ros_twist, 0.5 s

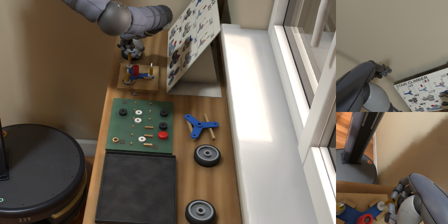R 426 -101 820, -2 1 -100, -71 71 2, 1, tips 17 34 106, 19 56 108, 6 44 67, -10 42 59, -21 41 54. L 610 -23 1314, 0 0 -100, -100 0 0, 96, tips 15 12 123, 21 -106 124, 4 -106 125, -13 -107 122, -28 -104 102. Camera 111 -1605 1815, 24 74 -63, 97 -24 8

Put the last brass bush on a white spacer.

right_twist: {linear: {x: 0.001, y: 0.000, z: -0.045}, angular: {x: 0.00, y: 0.00, z: 0.00}}
right_gripper: {position: 0.000}
right_thumb: {thumb_x: 0.000, thumb_y: 0.000, thumb_z: 0.000}
right_index: {index_x: 0.000, index_y: 0.000, index_z: 0.000}
right_middle: {middle_x: 0.000, middle_y: 0.000, middle_z: 0.000}
right_ring: {ring_x: 0.000, ring_y: 0.000, ring_z: 0.000}
right_little: {little_x: 0.000, little_y: 0.000, little_z: 0.000}
left_twist: {linear: {x: 0.000, y: 0.000, z: 0.000}, angular: {x: 0.00, y: 0.00, z: 0.00}}
left_gripper: {position: 0.096}
left_thumb: {thumb_x: 0.000, thumb_y: 0.000, thumb_z: 0.000}
left_index: {index_x: 0.000, index_y: 0.000, index_z: 0.000}
left_middle: {middle_x: 0.000, middle_y: 0.000, middle_z: 0.000}
left_ring: {ring_x: 0.000, ring_y: 0.000, ring_z: 0.000}
left_little: {little_x: 0.000, little_y: 0.000, little_z: 0.000}
